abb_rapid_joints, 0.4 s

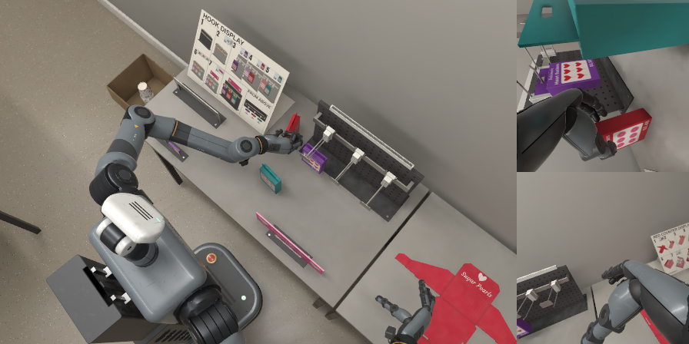R joints -15 54 41 94 -84 69 -161, 480 -473 360, 32 71 -63, 91 -42 -2, 96, tips 17 -13 122, 29 106 123, 6 107 125, -18 107 121. L joints 38 53 -75 92 -30 -33 36, 645 150 98, 77 36 -53, -43 90 0, 48, tips 17 -15 124, 26 -79 125, 6 -79 125, -13 -40 67. Torso joints 695. Base. Camera 176 -340 1584, 19 29 -94, 76 -65 -5
T_ROB_R: MoveAbsJ [-14.9,53.8,40.6,94.2,-84.0,68.5,-160.9], vmax, fine, tool0;
T_ROB_R: g_MoveTo 96.0;
T_ROB_R: Set_thumb [16.9,-12.7,121.9];
T_ROB_R: Set_index [29.1,106.0,123.5];
T_ROB_R: Set_middle [5.6,107.0,124.6];
T_ROB_R: Set_ring [-18.0,106.8,121.1];
T_ROB_L: MoveAbsJ [38.3,52.6,-75.3,92.1,-30.2,-32.8,36.0], vmax, fine, tool0;
T_ROB_L: g_MoveTo 48.0;
T_ROB_L: Set_thumb [16.5,-14.7,123.9];
T_ROB_L: Set_index [26.5,-79.2,125.2];
T_ROB_L: Set_middle [5.6,-79.1,124.7];
T_ROB_L: Set_ring [-13.1,-40.1,66.8];
Set_torso [694.9];
Set_base [0.0,0.0,0.0];

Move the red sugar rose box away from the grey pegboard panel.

T_ROB_R: Set_thumb [16.8,-12.7,121.9];
T_ROB_L: MoveAbsJ [38.1,51.9,-74.8,90.2,-31.1,-31.4,36.7], vmax, fine, tool0;
T_ROB_L: g_MoveTo 33.1;
T_ROB_L: Set_thumb [16.5,-20.4,123.9];
T_ROB_L: Set_index [25.2,-68.9,125.2];
T_ROB_L: Set_middle [5.6,-71.0,124.6];
T_ROB_L: Set_ring [-13.2,-40.4,66.5];
